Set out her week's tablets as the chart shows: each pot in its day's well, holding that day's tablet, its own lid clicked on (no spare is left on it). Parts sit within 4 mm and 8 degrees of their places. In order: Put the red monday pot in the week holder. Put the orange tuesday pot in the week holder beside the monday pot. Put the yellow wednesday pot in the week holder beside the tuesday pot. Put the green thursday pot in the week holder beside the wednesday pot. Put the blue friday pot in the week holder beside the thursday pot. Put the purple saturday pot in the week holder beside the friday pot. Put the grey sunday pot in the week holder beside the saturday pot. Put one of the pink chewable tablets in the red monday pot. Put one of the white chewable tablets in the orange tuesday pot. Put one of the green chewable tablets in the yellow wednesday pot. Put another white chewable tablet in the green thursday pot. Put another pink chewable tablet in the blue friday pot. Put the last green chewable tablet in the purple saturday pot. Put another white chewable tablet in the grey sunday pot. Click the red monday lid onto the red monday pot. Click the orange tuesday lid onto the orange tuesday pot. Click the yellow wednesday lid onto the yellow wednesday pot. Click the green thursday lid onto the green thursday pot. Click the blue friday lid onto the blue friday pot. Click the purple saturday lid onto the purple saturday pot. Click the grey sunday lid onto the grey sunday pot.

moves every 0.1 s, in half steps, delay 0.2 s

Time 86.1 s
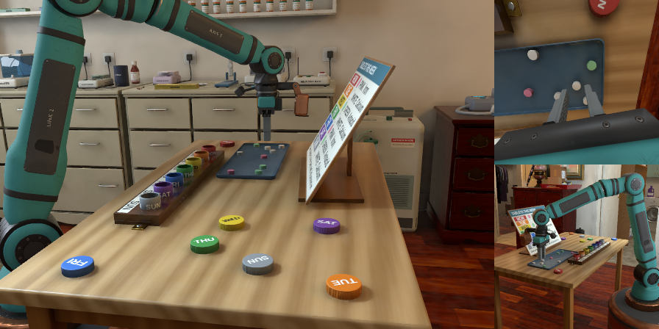C515 R511573592499600500507500600031

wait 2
R499518499
R499536499
R499544499
R499534499
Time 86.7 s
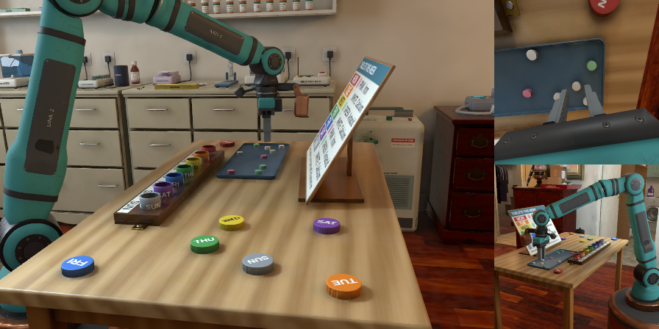C515 R511576592500600500507500600031

R497518497
hold
R499500499
hold
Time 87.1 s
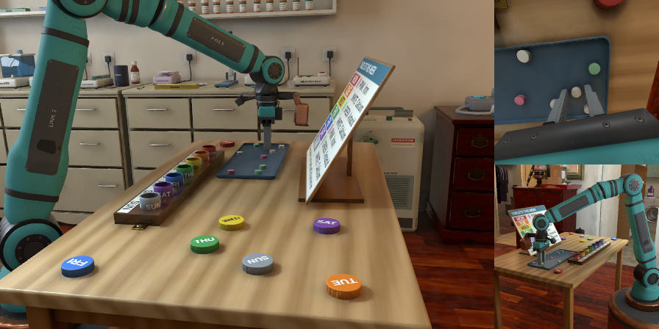C515 R511580592499600500507500600031

hold
R499496499501502499495
hold
hold
R499498499500500500495
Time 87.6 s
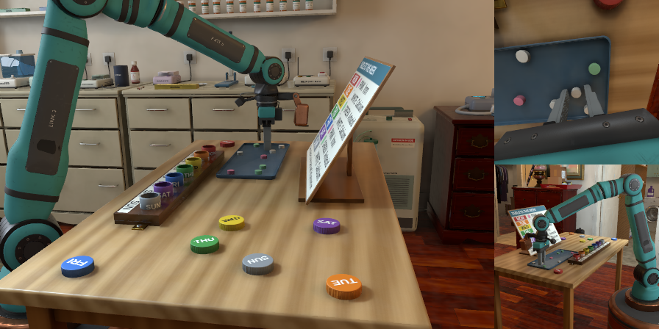C515 R511580592500600500508500600026

R499498499
R499498499500500500495
hold
R499496499500500500495
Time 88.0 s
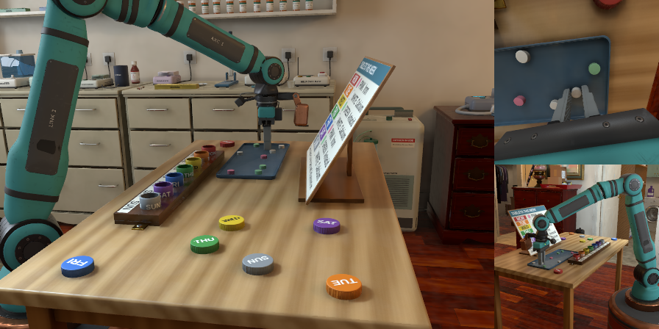C515 R511581592500600500508500600017

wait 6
R497496497
hold
hold
R497476497
R497452497
R493418493
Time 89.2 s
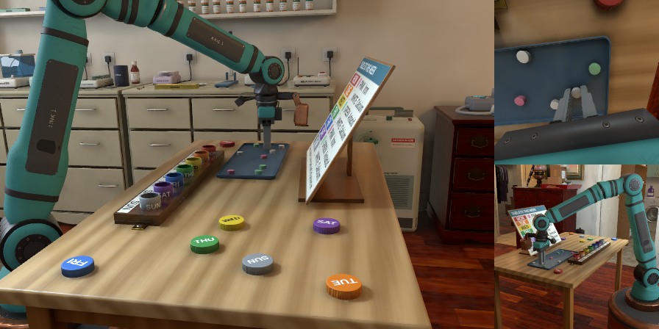C515 R511580592500600500508500600017

R484398482
R462402461
R438418440
R418442421
